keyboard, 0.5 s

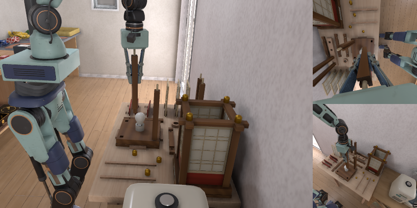R -71 308 921, 1 100 0, -98 1 -21, 21. Base. Camera 601, 2 41 91, 100 -4 0

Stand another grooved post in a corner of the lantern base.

> a47 f86 s20 e13 x12
